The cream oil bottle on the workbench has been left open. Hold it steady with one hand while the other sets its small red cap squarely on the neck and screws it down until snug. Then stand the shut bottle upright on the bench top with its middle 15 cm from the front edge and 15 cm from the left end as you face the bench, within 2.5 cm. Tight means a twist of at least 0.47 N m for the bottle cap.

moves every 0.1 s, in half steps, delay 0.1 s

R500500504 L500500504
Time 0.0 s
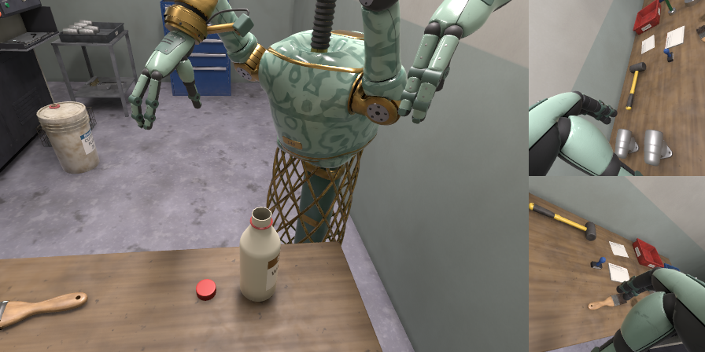C536 R467554363500600500437500422080t513490603i518589604m503590605e469518437 L545530330500600500563499578081t513510603i518411604m503411605e547510392

R500506504 L500506504
R500520504e499522494 L500518504e497520495
R500536504e500540496 L499534503e499538494
R499544503e500546496 L499544503e498544497
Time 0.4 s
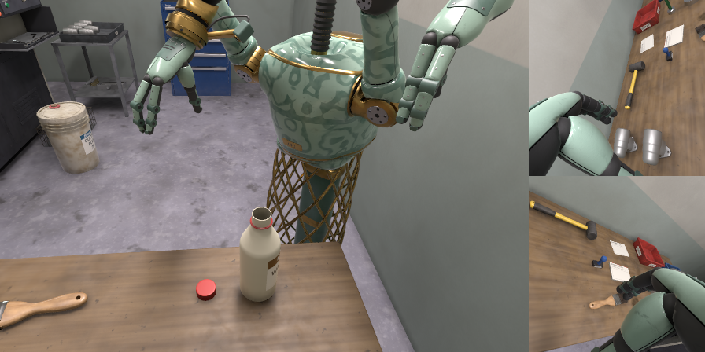C536 R467558363500600500437500422080t513490603i518589604m503590605e469519437 L545534330500600500563499578081t513510603i518411604m503411605e547511392

R499544503e498544497 L499544503e496542498
R500538504e500542496 L499536505e500540496
R500522504e501536495 L499522505e503534494
hold
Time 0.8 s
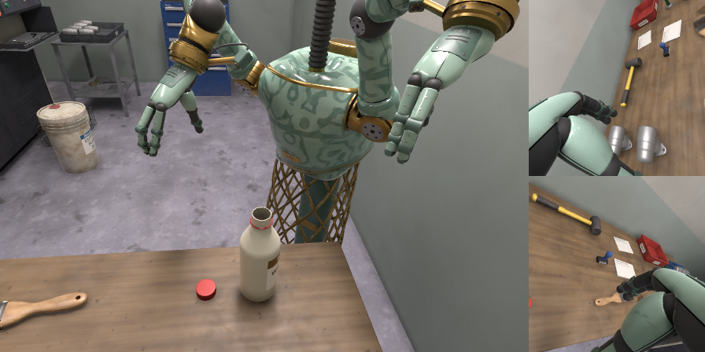C536 R467567363500600500437500422080t513490603i518589604m503590605e469529437 L545543330500600501563499578081t513510603i518411604m503411605e547521393

hold
hold
L500500504
hold
hold
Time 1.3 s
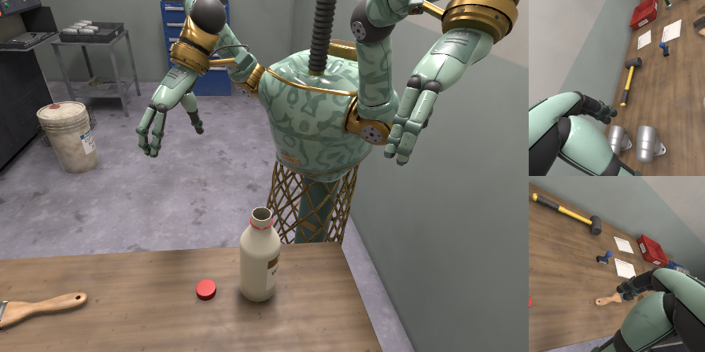C536 R467567363500600500437500422080t513490603i518589604m503590605e469530437 L545543330500600500563499578081t513510603i518411604m503411605e547522392

hold
Ri501500500m501500500
Ri502500500m502500500
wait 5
R506510494500498500500t500507501i500490501m500493500 L494522506504498507500
R511518482500494500500t500511501i500485501m500488500 L489544504509496516500
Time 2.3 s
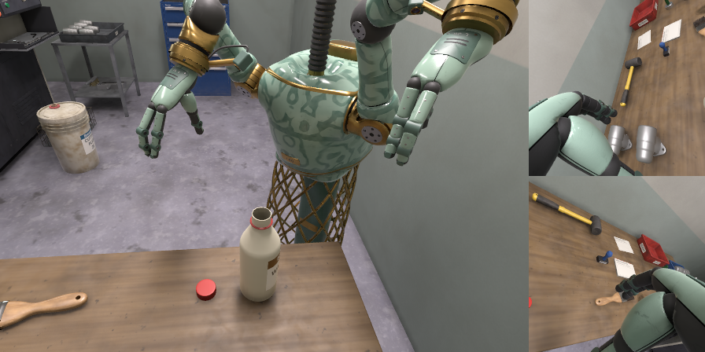C536 R467567363500600500437500422080t513490603i520589604m505590605e469530437 L545543330500600501563499578081t513510603i518411604m503411605e547522392

R512524472500490500500t500513501m500488500 L486554504511494523500
R516530468500484500500t500505500i500496500m500490500 L488556503514494529500
R519534461497480499500t500505500i500498500m500495500 L488556503518494531500
R521538457497478499500t500503500i500498500m500499500 L489554504518492531500
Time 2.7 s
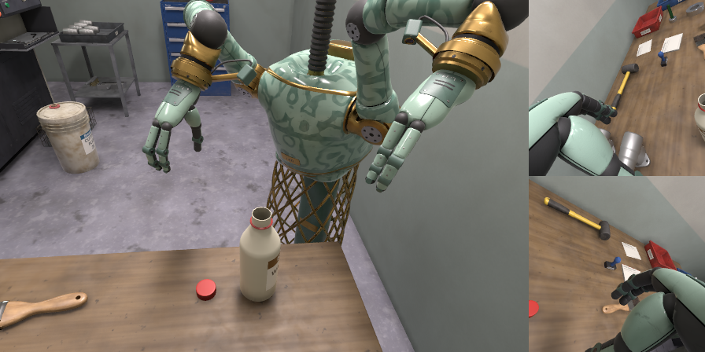C536 R469572357500600501444501417061t513502605i520575605m505577605e470534431 L542554330483598509560503580081t513510603i518411604m503411605e546523393

R521544457498476501500t500513500i500492500m500496500 L487554505518492531500
R519550461500474500500t500503500i500499500m500498500 L487556505518492531500
R518556467500474500500t500499500m500499500 L485556506517492529500
R513560471497476499500 L483554507517494529500
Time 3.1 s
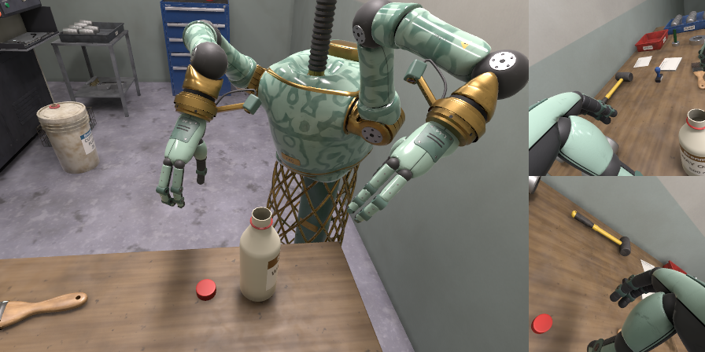C536 R474582346500600501460501408049t513510605i520570605m505573605e471541423 L538566331459589521554505584081t513510603i518411604m503411605e548523388

R510564481497476499500i500502500 L483554507517494529500
R507564489498476501500 L483554507517492529500
R504560495500478500500 L482554508517492529500
R503556501500480500500 L480554509516492532500
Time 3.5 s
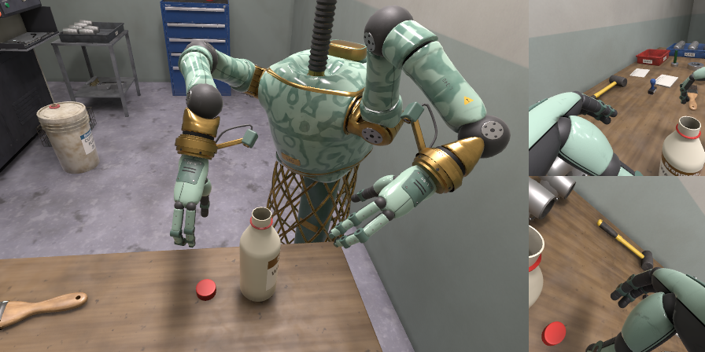C536 R476596341500600500478500402055t513505605i520573605m505573605e469550419 L533578332439573529548505588081t513510603i518411604m503411605e551525381

R502552503500480500500 L478554510516492532500
R500548504500482500500 L477552511517492529500
R499542505497486499500 L474552511517494529500
R499536505497488499500 L472550512517494529500
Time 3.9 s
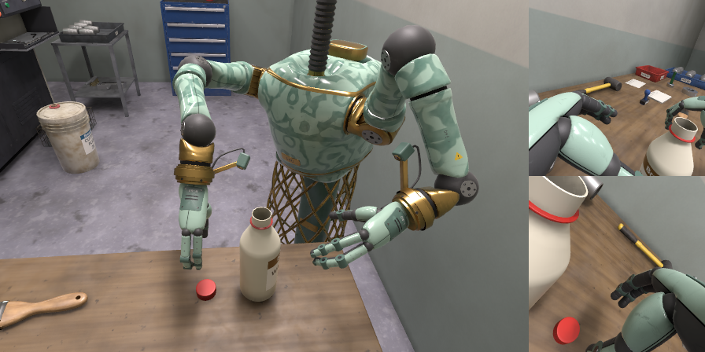C536 R477608340500600500493500400056t513505605i520574606m505573605e466557417 L528590333421551534541504591081t513510603i518411604m503411605e556530370

R501532506500490500500 L473544513515494526500
R501526506500494500500 L474538515512494521500
R501520506500496500500 L478528513508496514500
R500516507 L483520510504498507500
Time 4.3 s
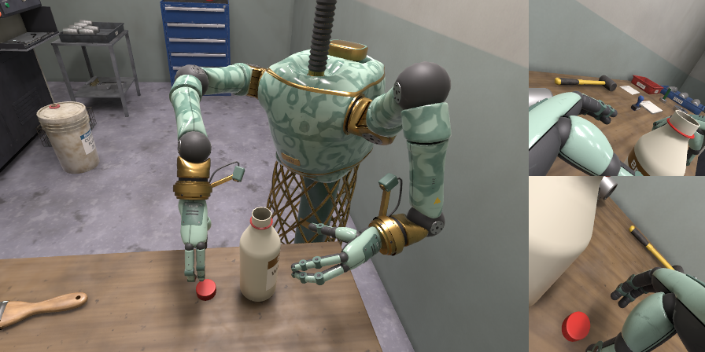C536 R477615340500600499501499400056t513505605i520574606m505573605e464561417 L521600335411530535536501593081t513510603i518411604m503411605e560540360

R500508507 L491510508
R501502506 L499502505500500500500
hold
hold
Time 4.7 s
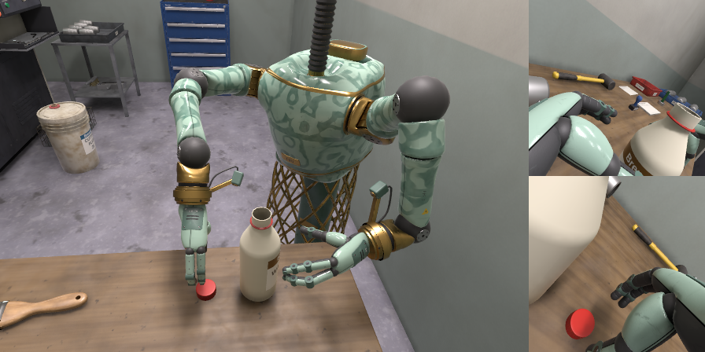C536 R477618340500600500502500400056t513505605i520574606m505573605e464562417 L519602336410526534535500594081t513510603i518411604m503411605e559543358

R500500504
hold
L499498505
L498498508
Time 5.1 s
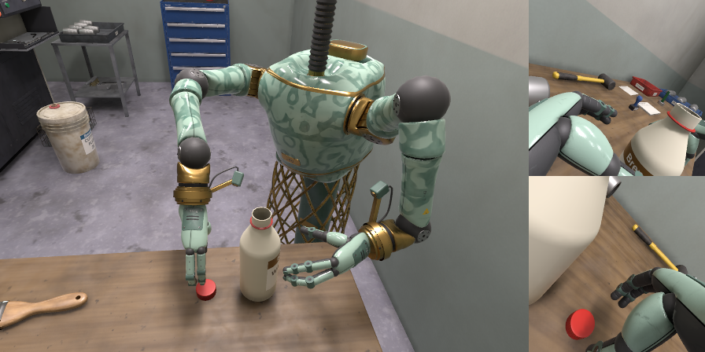C536 R477618340500600500502500400056t513505605i520574606m505573605e464562417 L519602336410526534535500594081t513510603i518411604m503411605e559543358

hold
hold
hold
R504514502t500502500i500499500m500499500 L488512507
R506528499t501513499i500494500m500493499 L477526511
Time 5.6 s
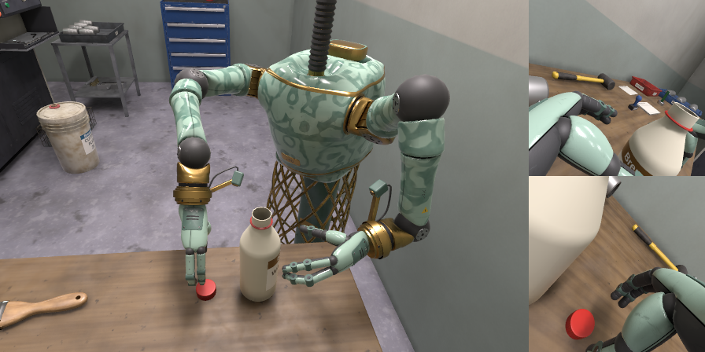C536 R477618340500600500502500400056t513505605i520574606m505573605e464562417 L519602337410526534535500593081t513510603i518411604m503411605e559542358

R505536497t500503500i500499500m500498500 L467532515
R504538500t501515499i500492500m500492499 L461532516
R505534501t499496500i500501500m500501500 L460526519
R504530502i500501500 L463516519
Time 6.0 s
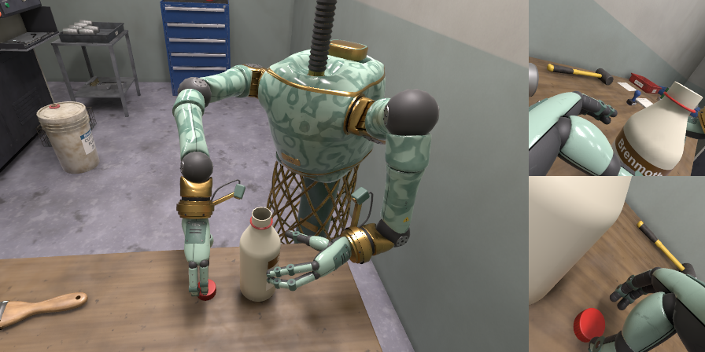C536 R478625338500600500502500400044t513513605i520570606m505569605e465567415 L512609339410526534535500594081t513510603i518411604m503411605e556548355

R503526505 L466510517
R501522506t500496500 L471506514
R501516506 L479504512
R501512506 L486504508
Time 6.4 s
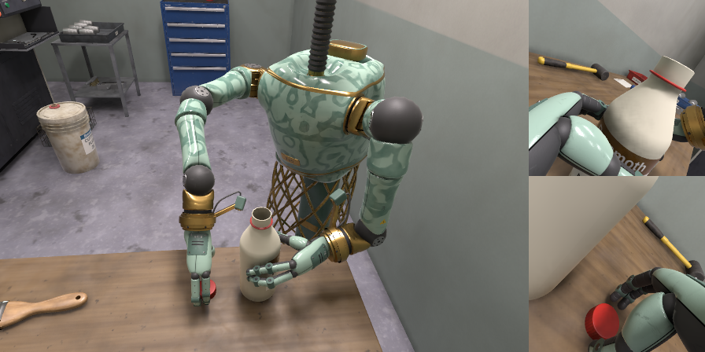C536 R478631338500600500502500400049t512509604i520571606m505570605e467571413 L504611342410526534535500593081t513510603i518411604m503411605e551550356

L492502507
hold
hold
Rt500504500i500496500m500496501 Lt500496501m500504500
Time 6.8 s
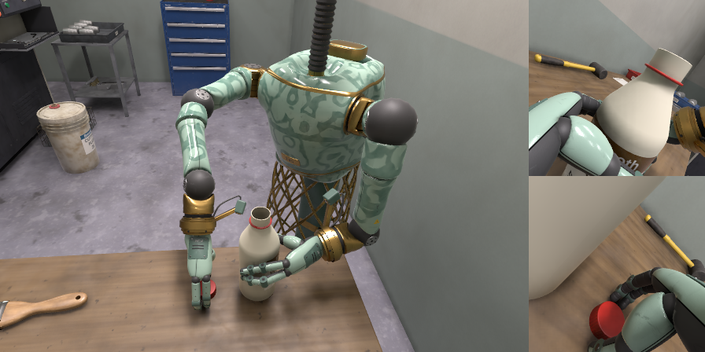C536 R478633338500600500502500400049t513508605i520571606m505570605e467572413 L502612343410526534535500594081t513510603i518410604m503411605e550550356

Rt500505500 Lm500505500
Rt500505500i500496500m500495500 Lt500496501m500505500
Rt500505500i500495500m500495500 Lt500494500m500505500
Rt500504500i500495500m500494500 Lt500494500m500505500
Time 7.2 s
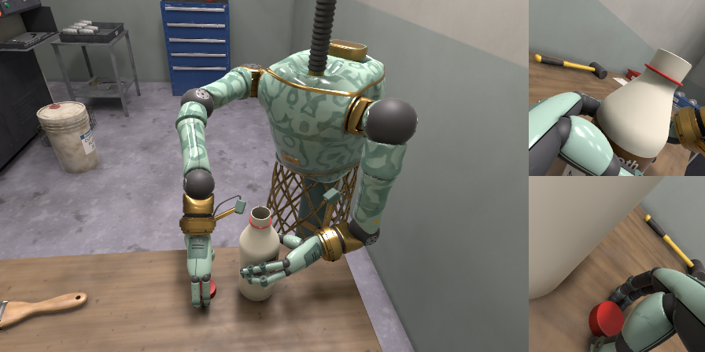C536 R478633338500600500502500400042t513512605i520567606m505566606e467572413 L502612343410526534535500593081t513507604i518410604m504415605e550550356

Rt500504500i500495500m500495500 Lm500505500
Rt500504500i500494500m500495500 Lt500495500m500505500
Rt500499500i500494500m500499500 Lt500495500m500505500
Rt500506499i500497499m500497499 Lt500497500m500499500
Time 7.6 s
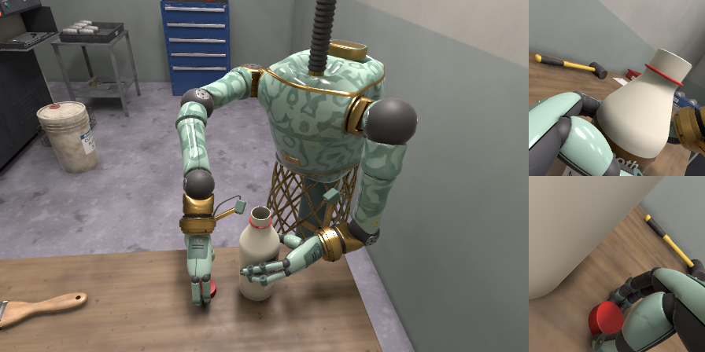C536 R478633338500600500502500400033t513515605i520562606m505561606e467572413 L502612343410526534535500593072t513500604i518410604m504420605e550550356

Rt501520495i499492497m500491496 Lt500487501i500509503m500504500
Rt503532490i498487496m500486495 Lt501473498i499518504m500510499
Rt503525493i499489497m500489496 Lt502463494i499525504m500515499
Rt503525492i499487497m500488496
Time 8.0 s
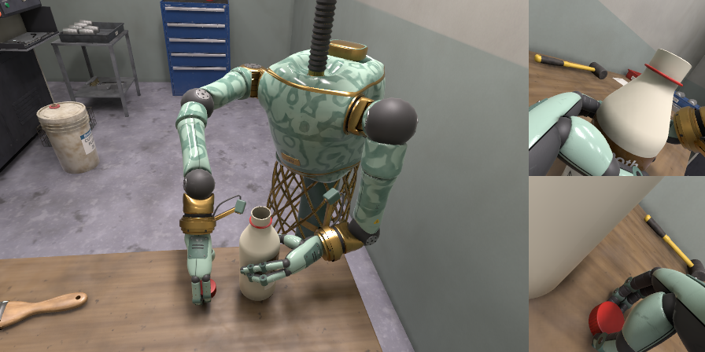C536 R478633338500600500502500400030t512517604i520560605m505559605e467572413 L502612343410526534535500593067t513497605i518414605m504421605e550550356

Rt503525492m499487496 Lt502463492i500522502m500516498
Rt503526492i498486497
Rm499486495 Li500520502
Rt503527491i497485496
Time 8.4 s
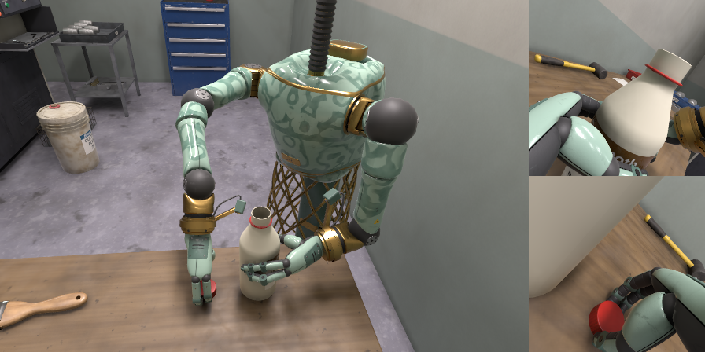C536 R478633338500600500502500400029t513518604i521560605m505559605e467572413 L502612343410526534535500594062t513495605i518419606m503422605e550550356

Rt503528491
hold
R502498508t503529490i498484496m500486495
R503498512t503530489i498484495m500485494
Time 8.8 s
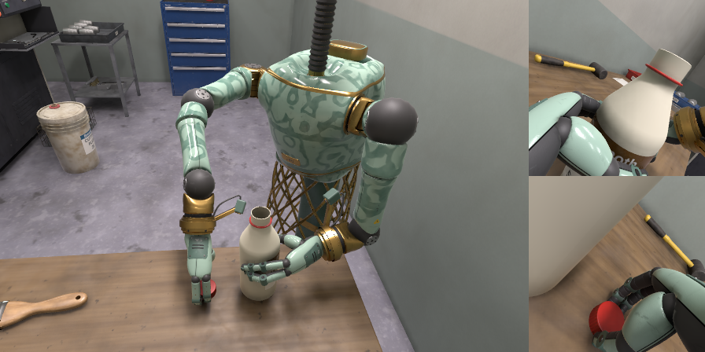C536 R478633338500600500502500400029t513517604i520560605m504559605e467572413 L502612343410526534535500593062t513495604i518419606m503422605e550550356

Rt503531489
R501500509i498483495
Rt503532488
Rm501484494
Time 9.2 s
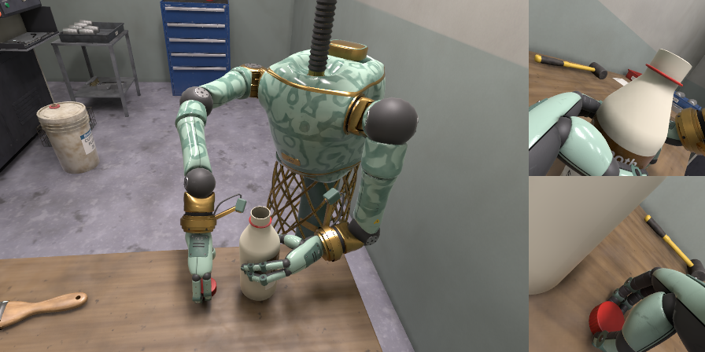C536 R478633339500600500502500400029t513517604i520560605m504559605e466571414 L502612343410526534535500593062t513495604i518419606m503422605e550550356

R501496506t503534487i498482495 Li499518502
R501480506
R501460506500498500500 L499498503
R501440506502498499500 L499486505
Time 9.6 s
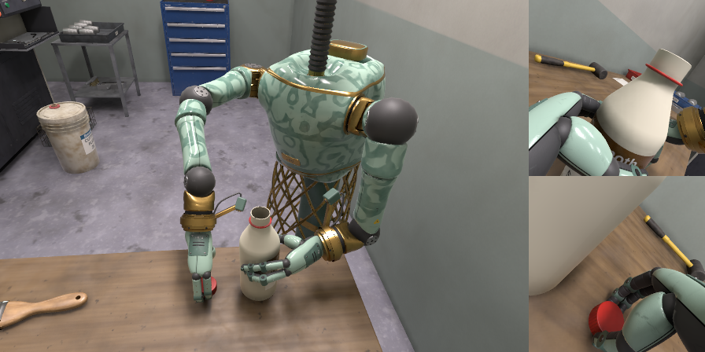C536 R478631339500600500502500400029t512518604i521560605m506559605e466570414 L502612343410526534535500593062t513495604i518418606m503422605e550550356

R501424506503498498500 L496472509
R499412510505498497500 L489464525500502500500
R497404515507498496500 L482464541501504502500
R494404529507498496500 L471476558499506503500
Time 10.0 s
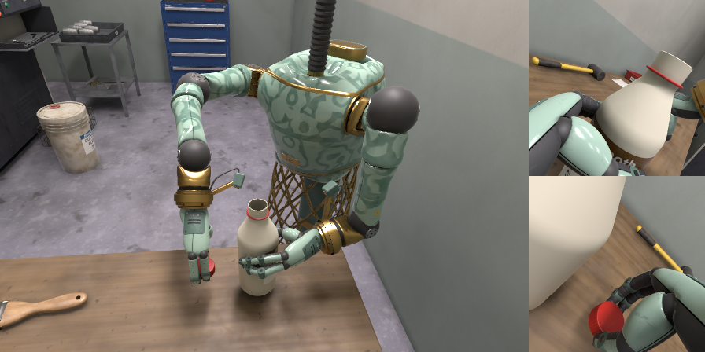C536 R478615339501600503503503400029t512518604i521560605m506559605e465563415 L501607345410526535536500593062t511495604i517418606m503422605e550545359

R487412545507498496500t506534486e490456522 L462490570498508501500e464496521
R477428564507498496500e474456538 L456498579500510500500
R470444580507498496500 L453500585500512500500
R469460590509496495500 L453500585500512500500
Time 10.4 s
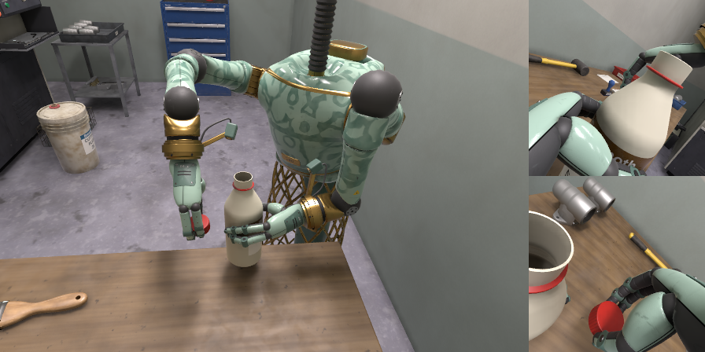C536 R475596347504600508505508400029t513518604i521560606m506559605e462552422 L493605359412526540541500591062t511495604i517418606m503422605e543543364

R466472594509496495500 L456502583500510500500t505464493i500517502m501516499
R466478594507498496500 L460508579500510500500
R466478594508498498500 L463514572501510502500
R466480594510498497500 L469520562501508502500
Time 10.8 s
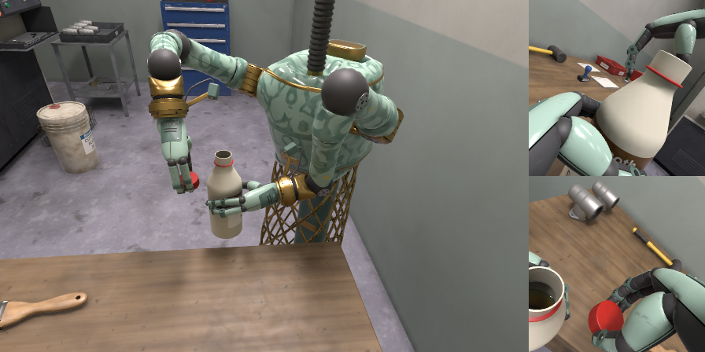C536 R467588367508599513508512401029t514518604i521560606m506559605e451547439 L482606378415526546548500588062t512495604i517418606m503422605e534545369

R470482592511498496500 L473526553500508500500
R476484586510498497500 L478528545500508500500
R486486580507498496500 L482528541500506500500e481540499
R508494562507498496500 L487526533500504500500e491544489
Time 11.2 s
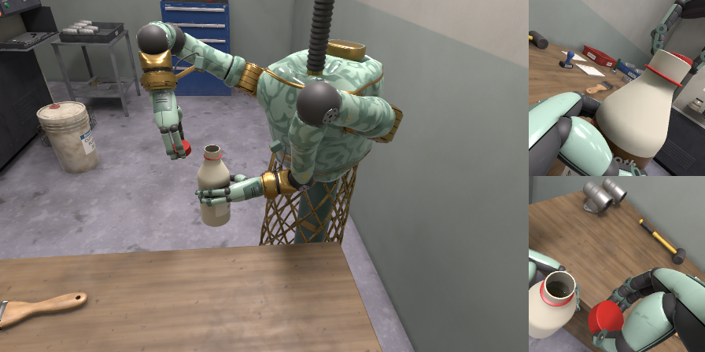C536 R460583388510598519510518402029t514518604i521560606m506559605e445548455 L475611390418525552553500585062t512495604i517418606m504422606e526552372

R535506540508498498500t503533487i497481494 L491524524500504500500e496538486
R546512515 L494520517e499530487
R545514497503500498500 L496514514e499528494
R537514492 L501508509
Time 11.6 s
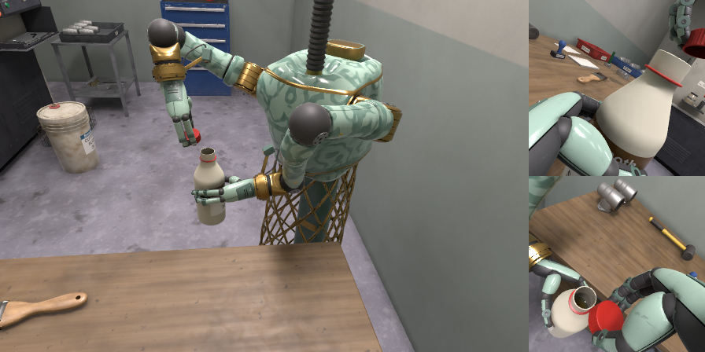C536 R465584397512597523512522403029t514518604i521560606m506559605e444548462 L472617397419525554555500583062t512495604i517418606m504422606e524561370

R528510493502500499500 L502502503
R517504497
R507502500
hold
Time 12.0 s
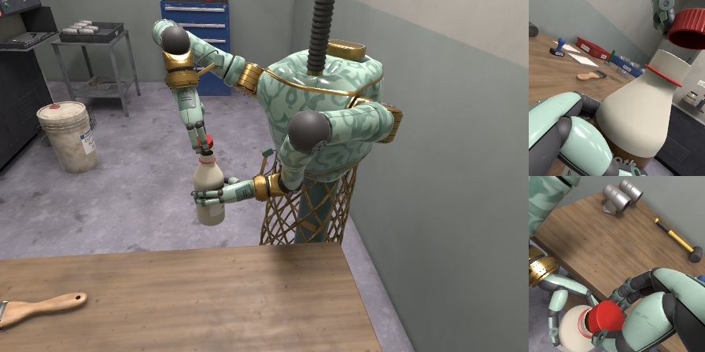C536 R471586396513596524512523403029t514518604i521560606m506559605e445547459 L471618398419525554555500583062t512495604i517418606m504422606e524563370

Lt505463492i500516502m500516498
R504500500
hold
R504500500
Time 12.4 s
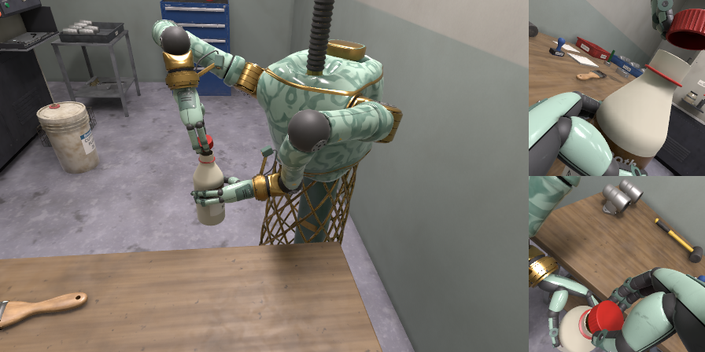C536 R471586396513596524512523403029t514518604i521560606m506559605e445547459 L471618398419525554555500583062t513495604i517418606m503422605e524563370

R505500497 L506498499
R506500494 L508498498
hold
R504500500
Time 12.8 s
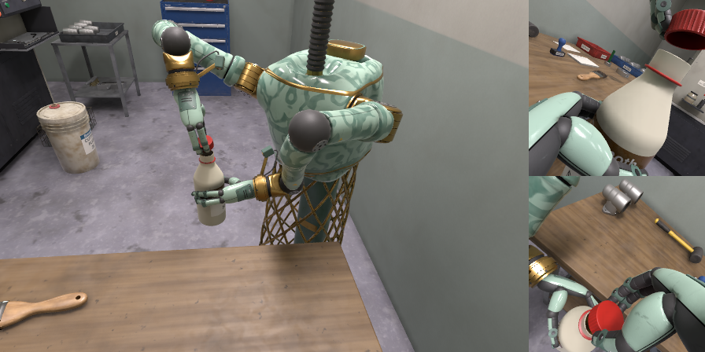C536 R471586395513596524512523403029t514518604i521560606m506559605e445547458 L472618397419525554555500583062t513495604i517418606m503422605e524563369

hold
hold
R504506500
R505514497
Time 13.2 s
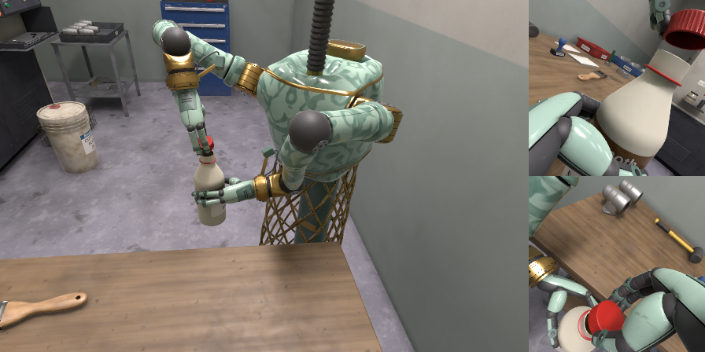C536 R471586395513596524512523403029t514518604i521560606m506559605e445547458 L472618397419525554555500583062t513495604i517418606m503422605e524563369

R505516497
R504512500
R505508504
R506504506
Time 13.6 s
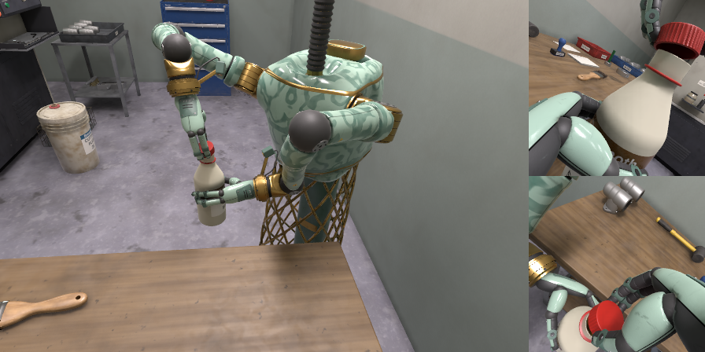C536 R471589394513596524512523403029t514518604i521560606m506559605e445548458 L472618397419525554555500583062t513495604i517418606m503422605e524563369

R506502506 Li500515502
R505504504
R505504504497500502500
R506504503493500504500 L503500501
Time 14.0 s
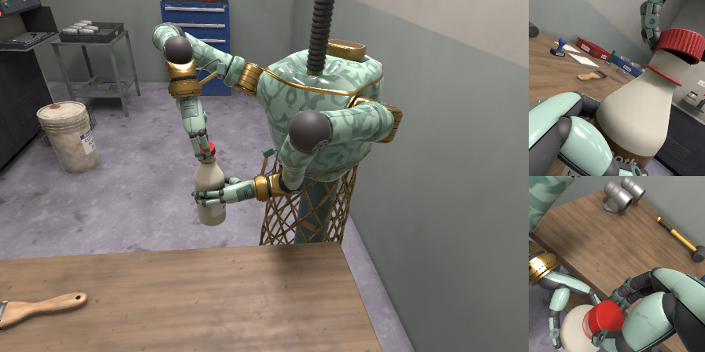C536 R472590395513596524512523403029t514518604i521560606m506559605e445548458 L472618397419525554555500583062t513495604i517418606m503422605e524563369

R506502506486500508500
R506502506479500512500
R507504508471500514500
R507506508471500514500
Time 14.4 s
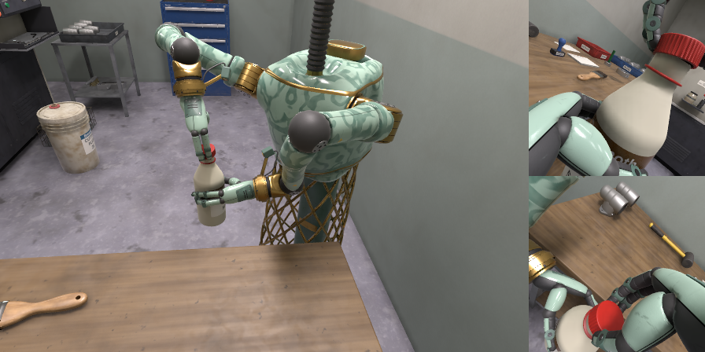C536 R472591395508598516511515402029t514518604i521560606m506559605e444549463 L472618397419525554555500583062t513495604i517418606m503422605e524563369

R506508503482500508500
R504508500
hold
R504502500
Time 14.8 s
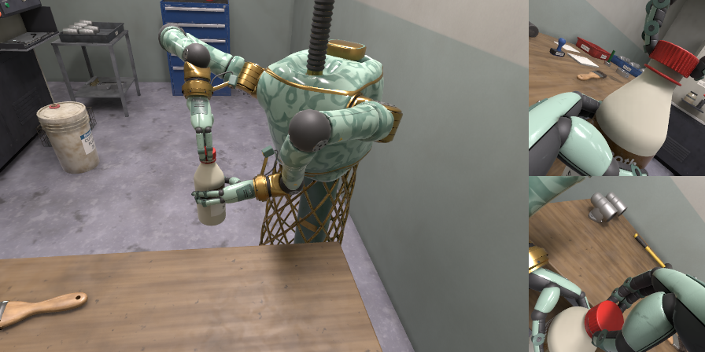C536 R472593396500600499510499401029t514518604i521560606m506559605e443550468 L472618397420525554555500583062t513495604i517418606m503422605e524563369

hold
R504502502
R504502502500502500500
R504500502500518500500 Lt504464493i500514502m500516499
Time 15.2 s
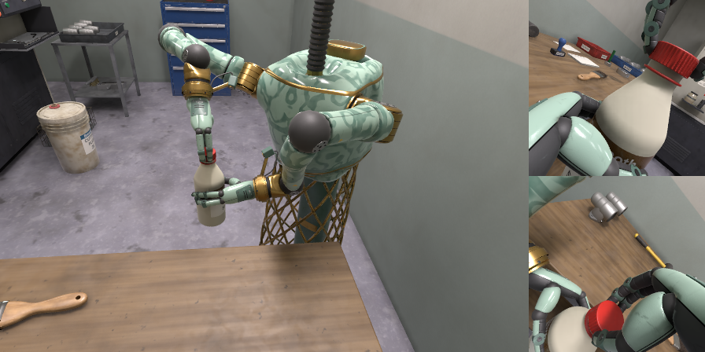C536 R472593396500600500510500401029t514518604i521560606m506559605e443550468 L472619397419525554555500583062t513495604i517418606m503422605e524563369

R503500501501538502500
R505502501503562501500
R505502501502584499500
R505500501500594500500
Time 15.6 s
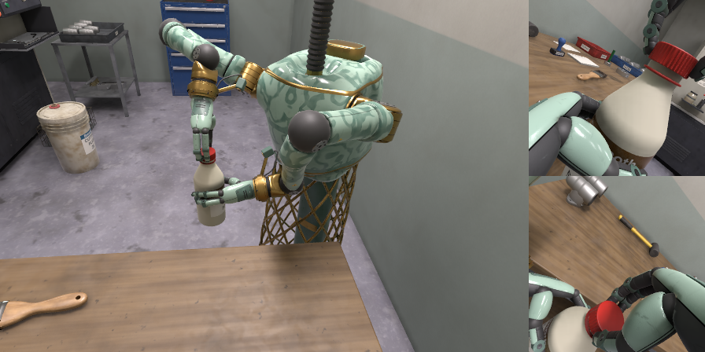C536 R472593396500600500482500402029t513518604i521560606m506560605e446545465 L472619397420525554556500583062t512495604i517418606m503422606e524563369

R505500501500596500500
R505500501500596500500
R504500502500598500500
R504500502498598501500
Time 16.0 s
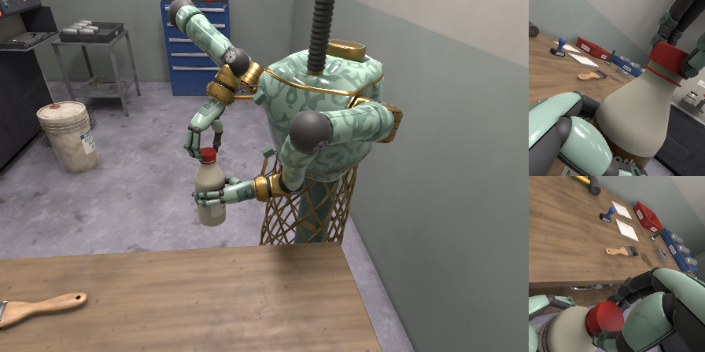C536 R473593396500600501421500439029t513518604i521560606m506560605e457533452 L472618397419525554555500583062t512495604i517418606m503422606e524563369

R505500501497596499500 L503498501
R505500501499596498500
R505500501500596500500
R505500501500596500500
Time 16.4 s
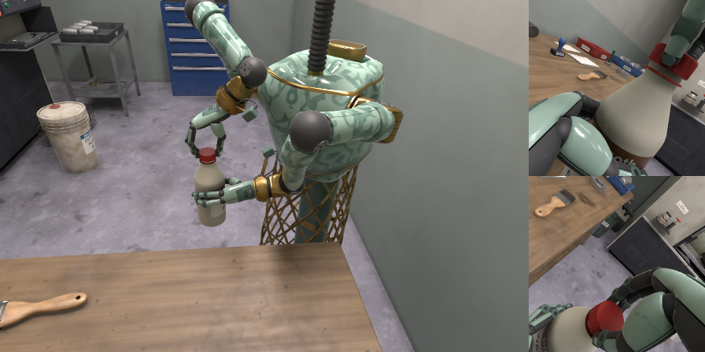C536 R473593396500600500400500510029t513518604i521560606m506560605e470529439 L472618397419525554555500583062t512495604i517418606m503422606e524563369

R505500501500596500500
R503500501500596500500t505533487
R503500501498594501500
R503500501498594501500
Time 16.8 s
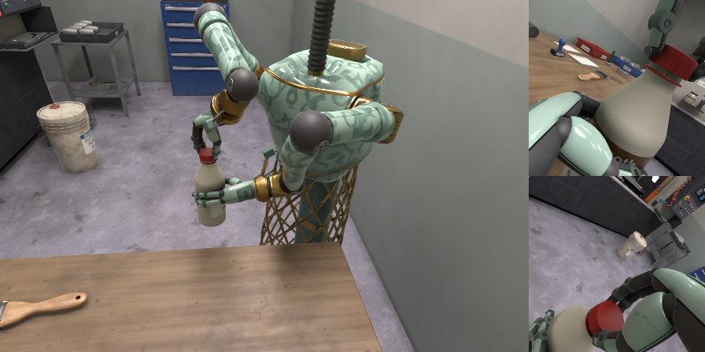C536 R473593396500600501434499575029t513518604i521560606m506560605e475533428 L472618397419525554555500583062t512495604i517418606m503422606e524563369

R503500501497596499500
R501500502497596499500
R501500502500596500500
R501500502500596500500e458526504
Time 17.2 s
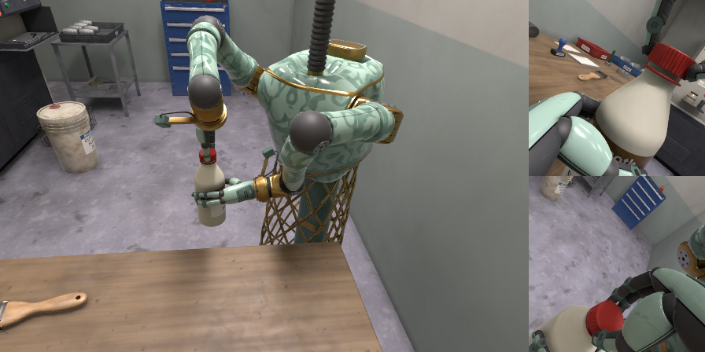C536 R473593395500600500502500600029t514518604i521560606m506559605e473538424 L472618397419525554555500583062t513494604i517417606m503422606e524563369

R501500502498594501500e439528519
R502500503498596501500e431528533
R500500504500596500500e429530546
R499498503500596500500e432532554
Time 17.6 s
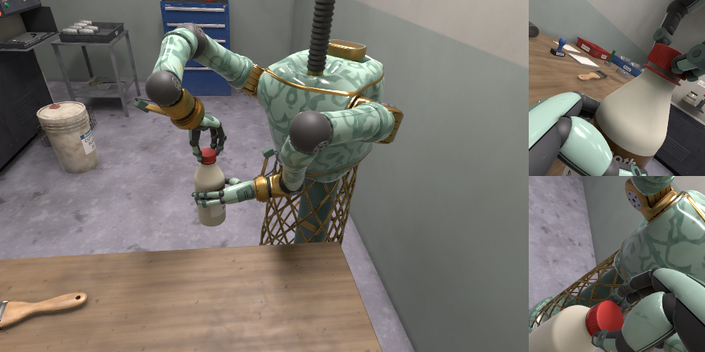C536 R473593395500600500569500572029t514518604i521560606m506559605e461543430 L472618397420525554556500583062t513494604i517417606m503422606e524563369

R501498502500596500500e438534561
R504500502500590500500e450532561
R503498501501582502500t510532487m498482492
R503498501501564502500t515532488m497481492
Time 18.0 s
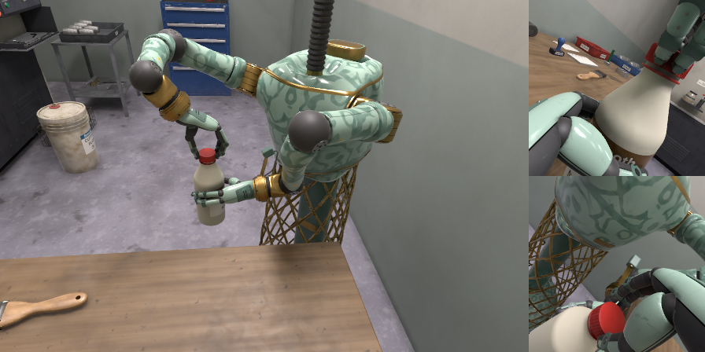C536 R473593395500600499600500509028t506519604i522559605m507561606e447549444 L472618397420525554556500583062t513494604i517417606m503422606e524563369

R503498501500544500500e491502528
R502498499500524500500t520532487m498480492 L504500500498498501500
hold
R502498499t522533487 Lt502465493
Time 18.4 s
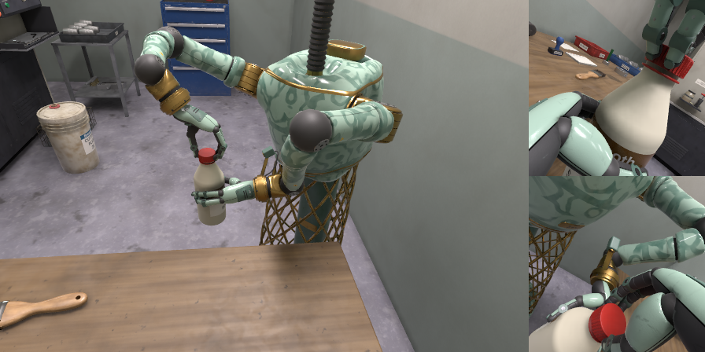C536 R473593395501600500597499476027t503519603i522558605m506561606e445549452 L472618397421525555557500582062t514494604i517417606m503422606e524563369

hold
R503498501499504503500t523533486i495483494
R503498501499512503500
R503498501499520503500
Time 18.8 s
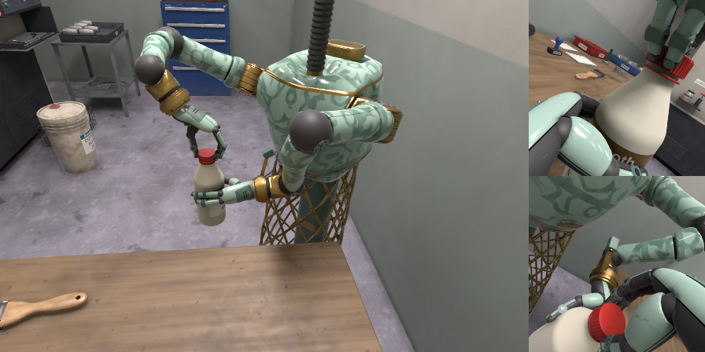C536 R473593395501600500597499475027t504519603i522558605m508561605e445549452 L472618397421525556557500582062t513494604i517417606m503422606e524563369

R503498501499516503500
R502498499501508502500
Rt522534485m496480491
R502498499
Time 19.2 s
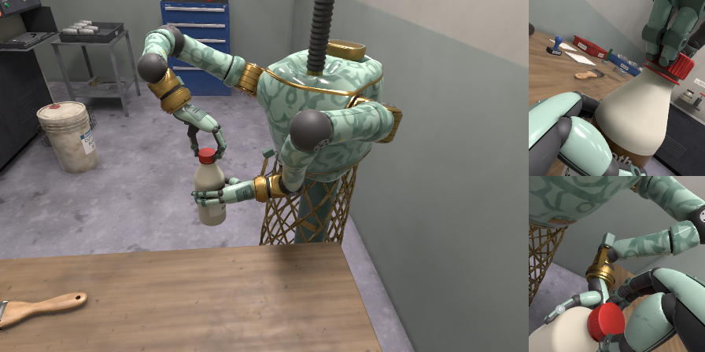C536 R473593395501600500595499468028t505519604i521558605m508560605e445549454 L472618397421525556558500582061t512494604i517417606m503422607e524563369

R503498501499506503500
R503498501499516503500i496481493m499485494
R501496502501524502500
R502496503500518500500i496480493m501488495
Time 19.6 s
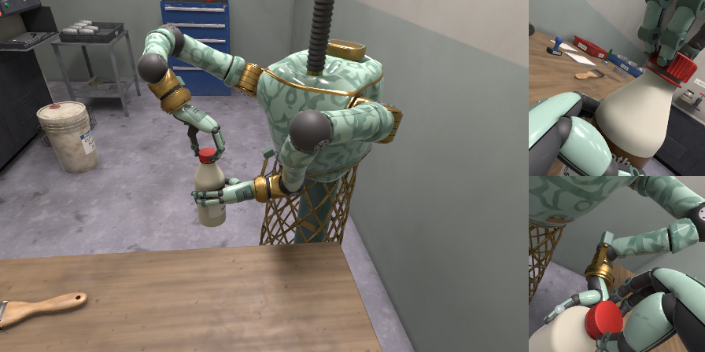C536 R473593395500600499593499464027t509519604i521559605m503556604e445548455 L472618397421525556557500582061t511493604i518417606m503422607e524563369

R503498501
hold
R504498500501504502500t516533485i497478492m500492497 Lt509465493m499517497
Rt510524492i498483495m500496499
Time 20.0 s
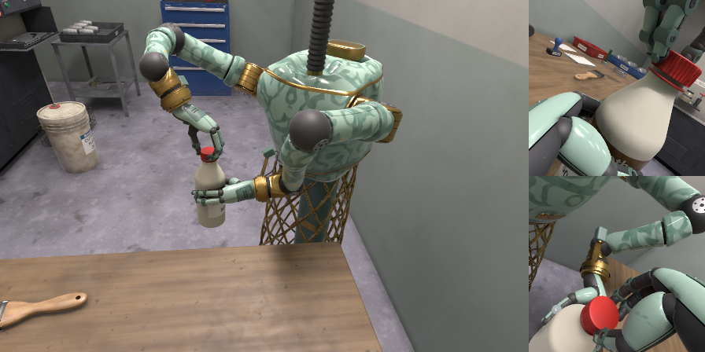C536 R472593395501600499591499458023t514520604i519561605m504552603e445548457 L472618398421525555557501582061t508493604i519418606m504422607e524563369

Rt504509498i499494499m500499500
Rt499499500i500501500m500501500
Rt500498500i500502500m500503500 Lt510465493
Rt501497500i500503500m500504500
